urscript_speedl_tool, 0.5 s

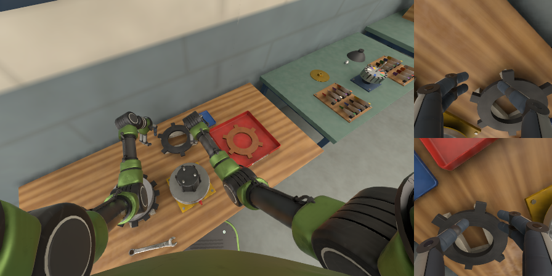R -77 826 510, -4 100 -4, 12 -3 -99, 50, tips 0 -34 145, 12 33 146, -12 33 146. L -316 826 499, 2 100 -5, 43 4 90, 51, tips 0 34 146, 12 -33 147, -12 -34 146. Base. Camera 1718, 0 85 52, 100 0 0

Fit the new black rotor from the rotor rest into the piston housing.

speedl(in_tool([0.019, -0.003, 0.011, 0.00, 0.00, 0.00]), a=5) # right
rq_move(153) # right
set_thumb([0.000, 0.000, 0.000]) # right
set_index([0.000, 0.000, 0.000]) # right
set_middle([0.000, 0.000, 0.000]) # right
speedl(in_tool([0.015, 0.068, 0.007, 0.00, 0.00, 0.00]), a=5) # left
rq_move(153) # left
set_thumb([0.000, 0.000, 0.000]) # left
set_index([0.000, 0.000, 0.000]) # left
set_middle([0.000, 0.000, 0.000]) # left
set_base([0.000, 0.001, 0.000])
